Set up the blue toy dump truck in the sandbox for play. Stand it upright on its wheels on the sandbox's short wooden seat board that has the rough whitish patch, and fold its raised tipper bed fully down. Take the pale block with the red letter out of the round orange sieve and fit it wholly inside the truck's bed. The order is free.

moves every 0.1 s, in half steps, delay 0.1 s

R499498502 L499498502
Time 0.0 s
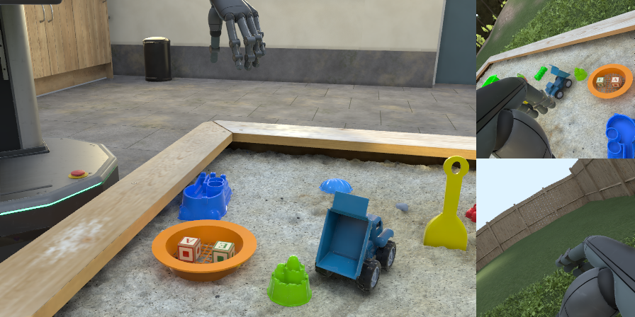C518 R305498345557524422431462438114t518487647i525624648m505625649r485625645l467623622e229527451 L493529512500600500450500587114t518513647i525376648m505376649r485375645l467377622e499426604

Lm500502500
Li498500500m500523498r500512501l500503501
Li495500500m500552482r500549492l502526508
Li494500499m502563454r502570465l507563495
Lm503545450r503558437l509571462
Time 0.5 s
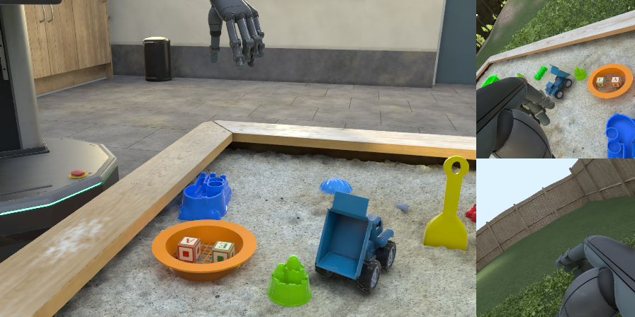C518 R305498345557524422431462438114t518487647i525624648m505625649r485625645l467623622e229527451 L493529512500600500450500587087t518513647i520377648m506439616r486440622l471427626e499426604

Li498499500m502518465r503526446l506545446
Lr501504471l501512458
Lm500501492l500500484
Li499503501l500499494
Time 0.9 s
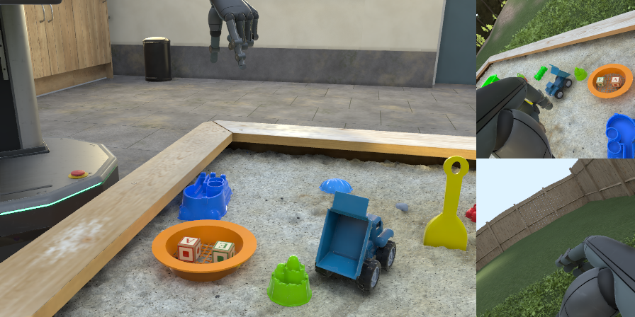C518 R305498345557524422431462438114t518487647i525624648m505625649r485625645l467623622e229527451 L493529512500600500450500587083t518513647i519376648m507448592r488452579l474455575e499426604

L506500496499502497500t500497501i499509502l501499496
L510504489499506493500t500493501i500512501
L516508481499510493500t500490501i500512501
L516512477500514491500t500489500i500510500
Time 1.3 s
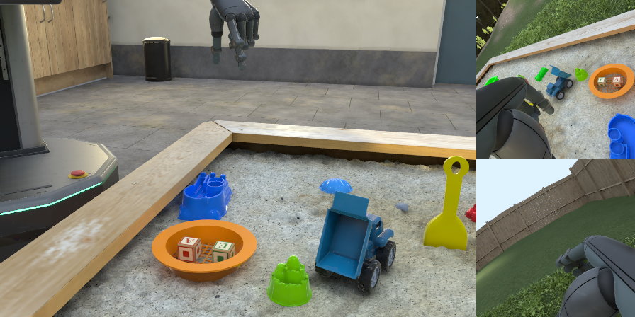C518 R305498345557524422431462438114t518487647i525624648m505625649r485625645l467623622e229527451 L495529511502600500452501588069t518506648i518389649m507448589r488452579l475454571e498437609

L523518467499518488500t500490500i500510500
R498500499 L528524458499522484500t500490500i500510500
L535528448499526479500t500490500i500503500
L541534440498532477500t500496500i500503500
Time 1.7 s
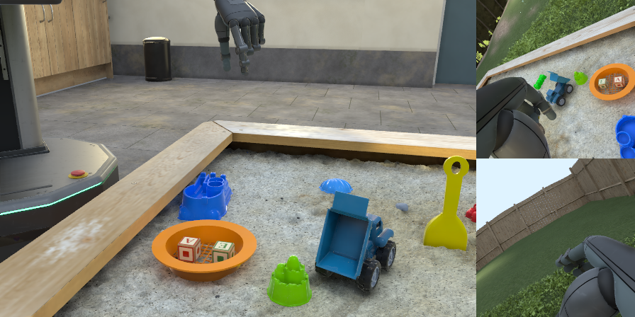C518 R305498345557524422431462438114t518487647i525624648m505625649r485625645l467623622e229527451 L499533505510599499462505592051t518493648i518400650m507448589r488452579l475454571e495464613

L546538434498536472500t500495500i500507500m500500499r500500499
L553540430498540472500t500501500i500499500
L554540427497540470500t500498500i500499500
L556540427497540470500t500498500
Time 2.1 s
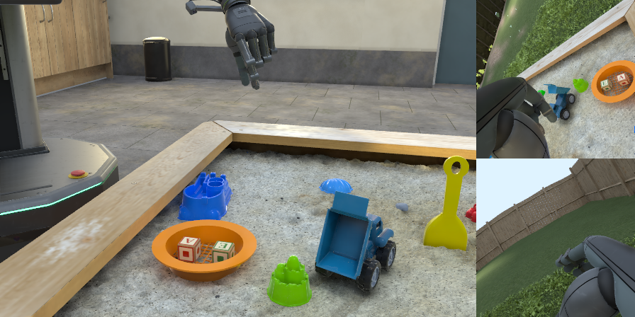C518 R305498345557524422431462438114t518487647i525624648m505625649r485625645l467623622e229527451 L509540492525597494486510599048t518490648i518401650m507448588r488452578l475454571e490490607

L554542427497540470500
L555542429497540470500
L555542429497540470500
L555542429497538470500
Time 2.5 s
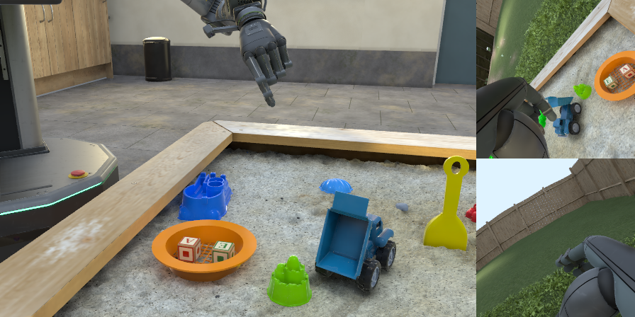C518 R305498345557524422431462438114t518487647i525624648m505625649r485625645l467623622e229527451 L518546481537592486507512599046t518488648i518401650m507448588r488452578l475454571e486507596

L557542430498538468500
L558542428497538470500
L557542430497540470500
L558542428497540470500
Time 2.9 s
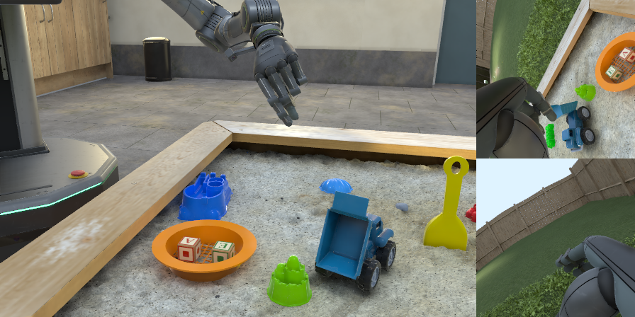C518 R305498345557524422431462438114t518487647i525624648m505625649r485625645l467623622e229527451 L529554467548584475533509594046t518488648i518401650m507448588r488452578l475454571e484518583

L557542430499540470500
L556540432499538470500
L551536438498534472500
L543528450498528477500
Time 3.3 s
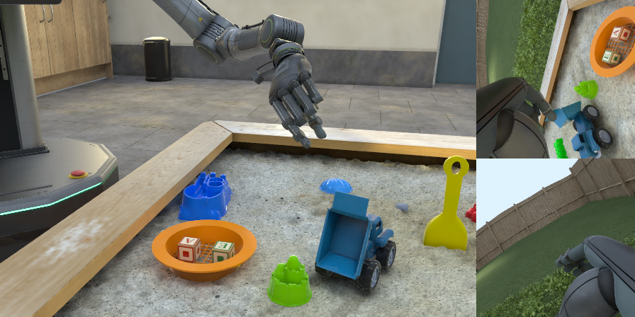C518 R305498345557524422431462438114t518487647i525624648m505625649r485625645l467623622e229527451 L537560457554576465551504586046t518488648i518401650m507448588r488452578l475454571e484523570

L529520463499522484500
L519510480
L507504490500506496500
hold
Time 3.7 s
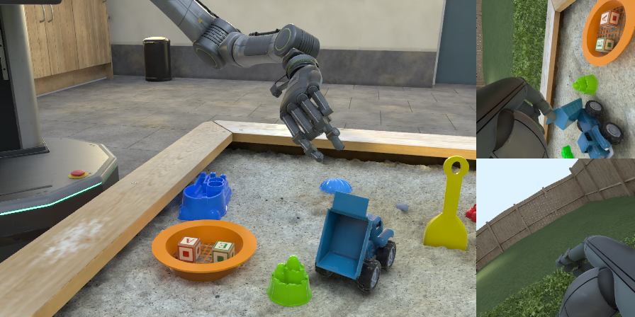C518 R305498345557524422431462438114t518487647i525624648m505625649r485625645l467623622e229527451 L541562452555572459559500581046t518488648i518401650m507448588r488452578l475454571e485524564

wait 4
L499496502
hold
hold
hold
L498502477
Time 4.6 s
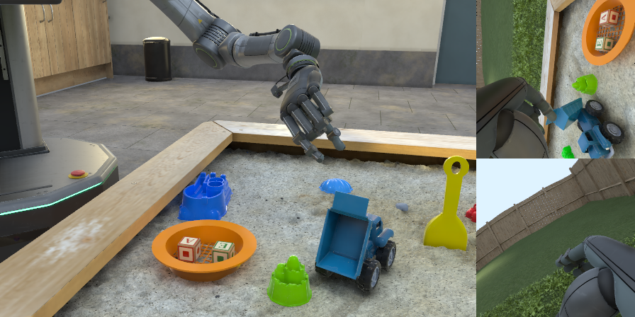C518 R305498345557524422431462438114t518487647i525624648m505625649r485625645l467623622e229527451 L541562452556572459559500581046t518488648i518401650m507448588r488452578l475454571e485524564

L499508448
L497516411498500499500
L497520389
L497522376
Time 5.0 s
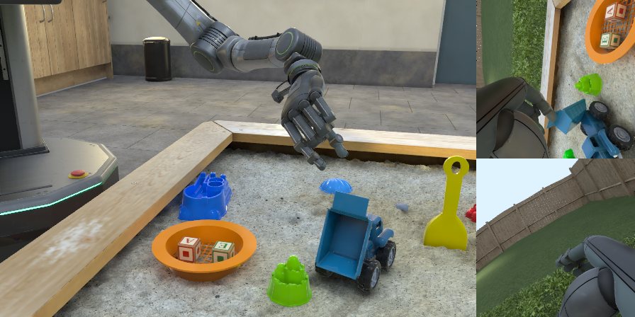C518 R305498345557524422431462438114t518487647i525624648m505625649r485625645l467623622e229527451 L541565440556572459559501581046t518488648i518401650m507448588r488452578l475454571e483527552

L501524377
L512526394501500498500
L524526420
L536518460
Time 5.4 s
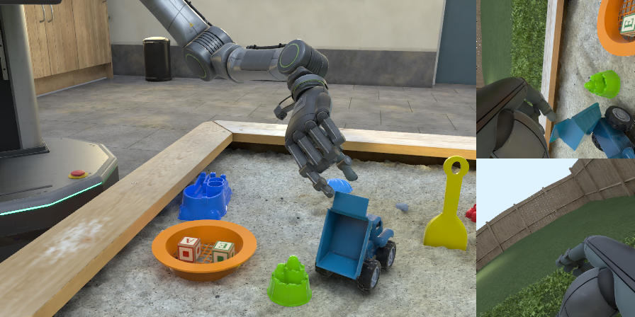C518 R305498345557524422431462438114t518487647i525624648m505625649r485625645l467623622e229527451 L542569422556572459559500581046t518488648i518401650m507448588r488452578l475454571e481527532

L540510495
L541502525
L539498539
L535500546
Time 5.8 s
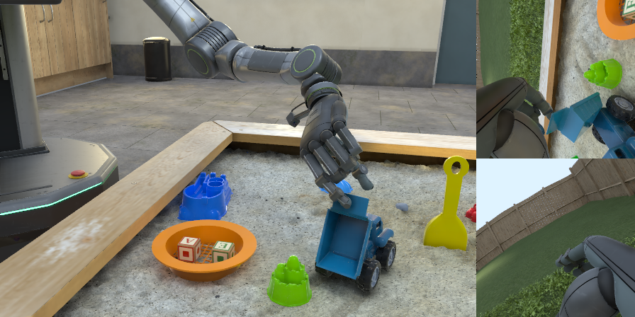C518 R304498345557524422431462438114t518487647i525624648m505625649r485625645l467623622e229527451 L549571424556572459559500581046t518488648i518401650m507448588r488452578l475454571e484524529

L535506551
L535512551
L532520547
L531526545
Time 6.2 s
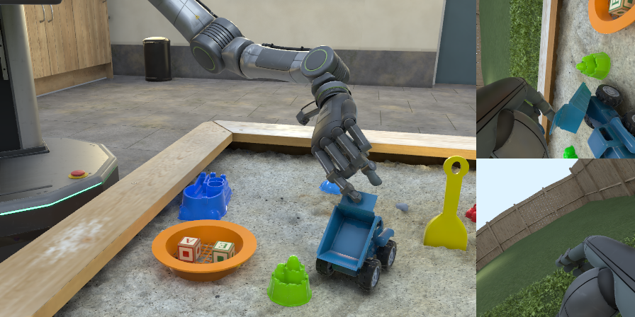C518 R304498345557524422431462438114t518487647i525624648m505625649r485625645l467623622e229527451 L554572431556572459559500581046t518488648i518401650m507448588r488452578l475454571e487522534

L529528541
L523528534
L519528529
L515526523
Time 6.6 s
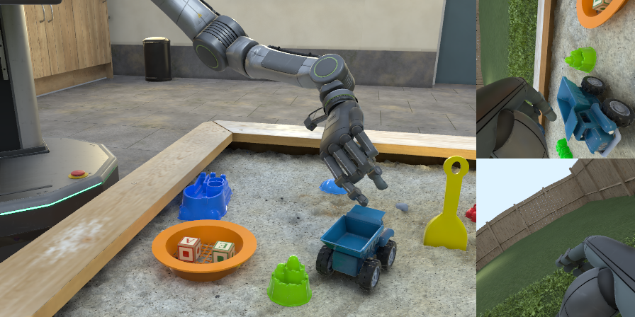C518 R305498345557524422431462438114t518487647i525624648m505625649r485625645l467623622e229527451 L558577437556572459559500581046t518488648i518401650m507448588r488452578l475454571e488521535

L511522519
L504498511
L491474500501500498500
L470466485504500496500
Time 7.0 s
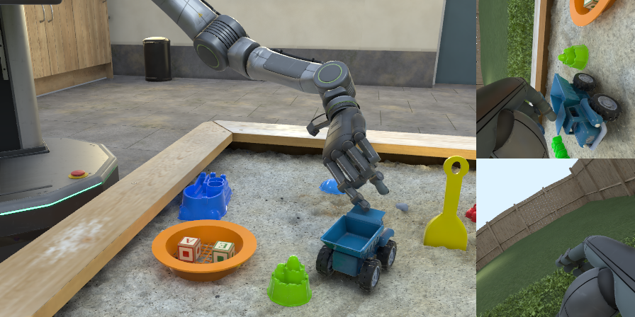C518 R305498345557524422431462438114t518487647i525624648m505625649r485625645l467623622e229527451 L559579439556572459559500581046t518488648i518401650m507448588r488452578l475454571e488521536

L449472472507500495500
L442484469507500495500
L450490475506500496500
L468494484504500497500
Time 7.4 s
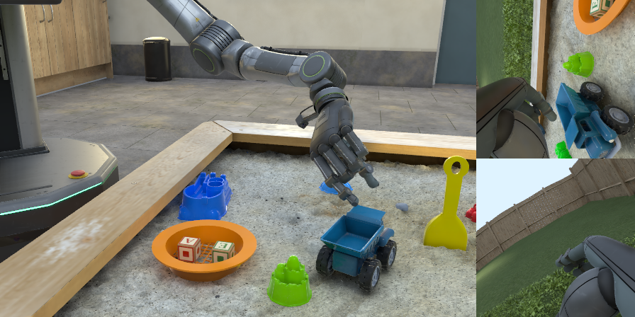C518 R304498345557524422431462438114t518487647i525624648m505625649r485625645l467623622e229527451 L552575435559571462559495581046t518488648i518401650m507448588r488452578l475454571e485525538

hold
hold
hold
hold
L507516495
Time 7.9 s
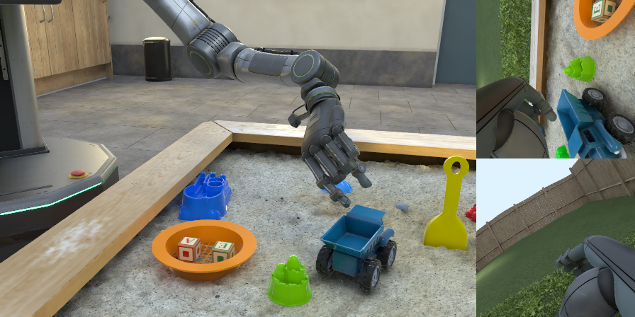C518 R305498345557524422431462438114t518487647i525624648m505625649r485625645l467623622e229527451 L550575434559571462559494580046t518488648i518401650m507448588r488452578l475454571e484526538

L516534490t500498500i500501500
L523550485t500495500i500504500
L526552484
L522546487t500495500i500505500
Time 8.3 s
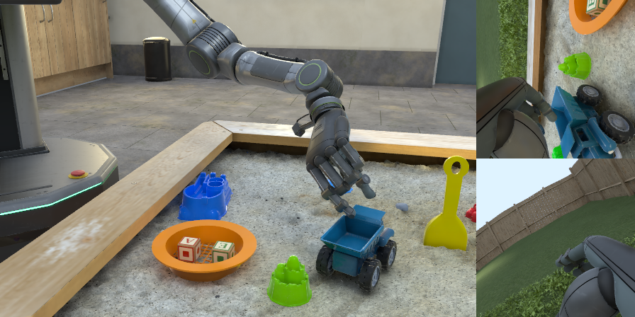C518 R305498345557524422431462438114t518487647i525624648m505625649r485625645l467623622e229527451 L553583431559571462559494580040t518484648i518404650m507448588r488452578l475454571e484524531

L519538489t500496500i500505500
L512524495t500496500i500505500
Lt500496500i500506500
Lt500496500i500506500
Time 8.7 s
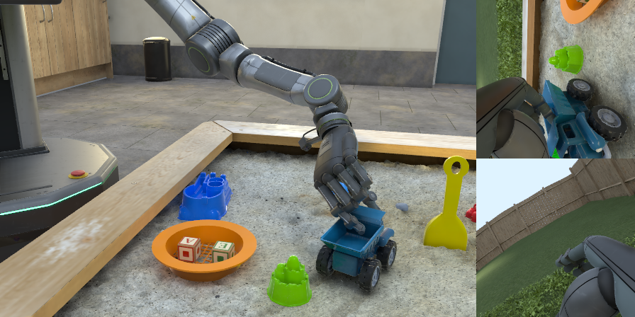C518 R305498345557524422431462438114t518487647i525624648m505625649r485625645l467623622e229527451 L555587430559571462559494580033t518479648i518410650m507448588r488452578l475454571e484523526

Lt500496500i500506500
Lt500496500i500506500
Lt500496500i500506500
Lt500495500i500506500
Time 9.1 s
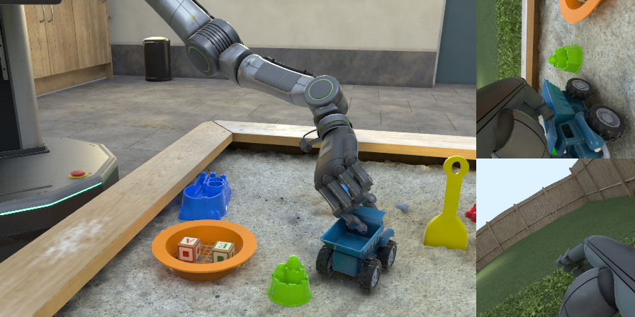C518 R305498345557524422431462438114t518487647i525624648m505625649r485625645l467623622e229527451 L555587430559571462559494580024t518475648i518417650m507448588r488452578l475454571e484523526

Lt500495500i500507500
Lt500492498i501509497
Lt501476494i503524492m500500497r500499497l500499498
Lt503461486i506537484m500500496r500500496l501500497
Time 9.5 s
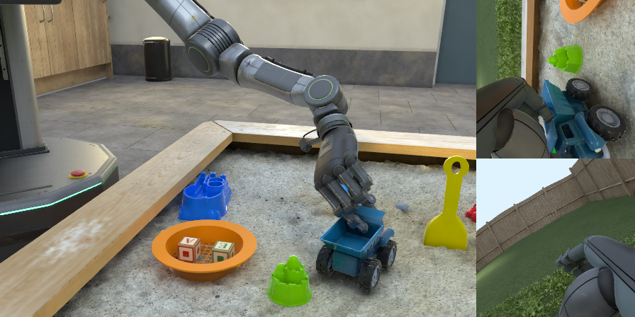C518 R305498345557524422431462438114t518487647i525624648m505625649r485625645l467623622e229527451 L555587430559571462559494580021t518473648i518420649m507448587r488452577l475454570e484523526

Lt504458484i506539483l501499497
Lt504457484i507540482m500500496r500500497l501499497
Lt504458484i507541482m500500496r500500497l501499497
Lm500500496r500500497l500500497
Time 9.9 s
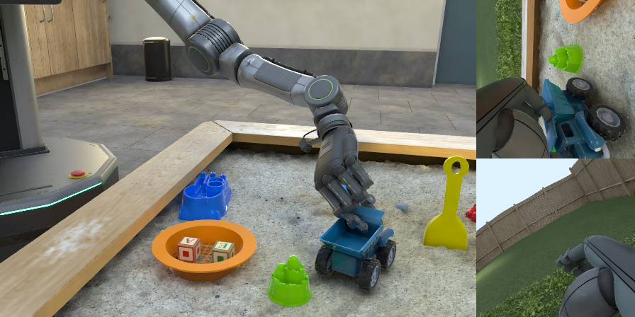C518 R305498345557524422431462438114t518487647i525624648m505625649r485625645l467623622e229527451 L555587430559571462559494580020t518472648i519420649m507448582r488452573l475452566e484523526

R499496502 L500496500502500501500m500500496r500499497l500500497
R499488502e503492499 L500488500m500500496r500499497e501488494
R499474502e503478499 L500474500m500500497r500499497l500499497e500474496
R499458502e503462499 L500456500m500499497r500499497e501460498
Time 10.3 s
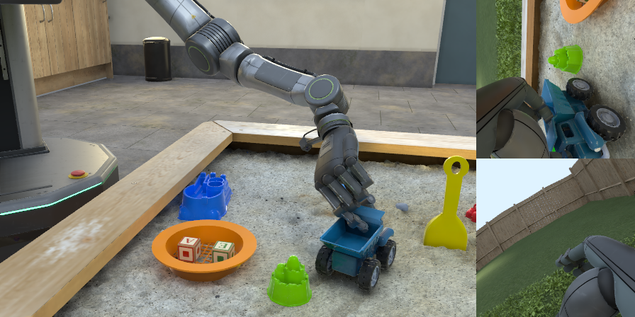C518 R305496345557524422431462438114t518487647i525624648m505625649r485625645l467623622e228526451 L555586430559572463559494580020t518471648i518420649m507448577r489451569l475452563e484521525

R499442502e501448494 L500438500e501450503
R499434502e498442490 L497430501m500498498r499498499l500499499e502446505
R499436502e499442493 L497432501e501446503
R499440502e502444496 L499438502e500446500
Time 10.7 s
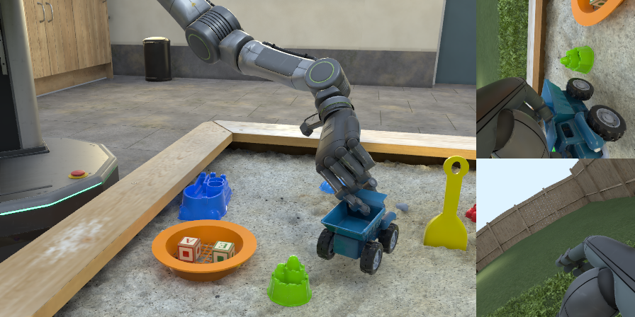C518 R305487345557524422431462438114t518487647i525624648m505625649r485625645l467623622e228516450 L555576430559572463559494580021t518471648i518420649m507446574r488449567l474451561e485513526

R497444501e503448499 L499442502e501444498
R498444499e504448500 L499442502e499444497
R500446500e504448502 L499442502e500444496
R499444502e504448500 L499442502e499444497
